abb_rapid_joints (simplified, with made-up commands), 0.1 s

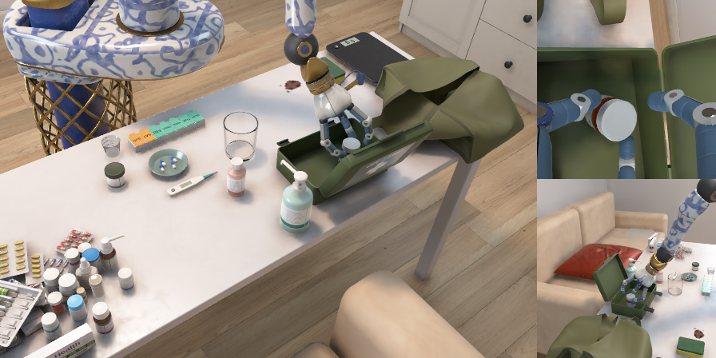R joints -4 54 -28 116 152 29 -76, 580 -187 69, 58 -22 -78, 8 -95 32, 55, tips 0 -37 146, 28 16 145, -32 19 146. Torso joints 517. Camera 473 -1202 926, -6 71 -70, 99 14 6
MoveAbsJ [-4.3,54.0,-27.9,116.1,152.4,28.9,-76.4], v10, fine, tool0;
g_MoveTo 55.4;
Set_thumb [0.0,-37.2,146.0];
Set_index [28.2,16.2,145.1];
Set_middle [-32.1,19.3,146.3];
Set_torso [517.1];

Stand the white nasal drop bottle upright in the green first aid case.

MoveAbsJ [-4.3,54.0,-27.9,116.1,152.4,28.9,-76.3], v10, fine, tool0;
g_MoveTo 59.3;
Set_thumb [0.0,-37.6,146.8];
Set_index [32.2,18.9,146.1];
Set_middle [-33.1,19.8,146.2];
